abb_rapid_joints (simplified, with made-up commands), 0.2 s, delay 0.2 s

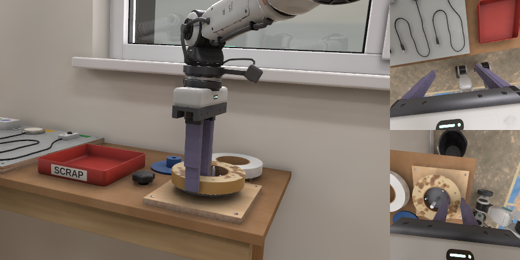R joints 93 66 -103 112 -93 79 -41, 413 -314 48, 0 0 -100, -100 4 0, 33. L joints 93 51 -76 127 -79 101 -102, 341 185 181, 0 0 -100, 0 -100 0, 128. Torso joints 316. Base. Camera -161 -528 253, 92 36 -18, 37 -93 6
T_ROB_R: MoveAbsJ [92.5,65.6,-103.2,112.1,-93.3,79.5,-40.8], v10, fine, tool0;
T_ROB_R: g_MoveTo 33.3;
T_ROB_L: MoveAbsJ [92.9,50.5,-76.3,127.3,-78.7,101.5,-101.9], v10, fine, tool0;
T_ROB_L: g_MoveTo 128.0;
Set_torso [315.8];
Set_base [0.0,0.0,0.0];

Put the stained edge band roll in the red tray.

T_ROB_R: MoveAbsJ [93.4,65.9,-102.4,112.6,-92.4,80.8,-40.8], v30, fine, tool0;
T_ROB_R: g_MoveTo 23.3;
T_ROB_L: MoveAbsJ [92.9,50.6,-76.3,127.4,-78.7,101.5,-101.8], v10, fine, tool0;
Set_base [-0.1,0.0,0.0];
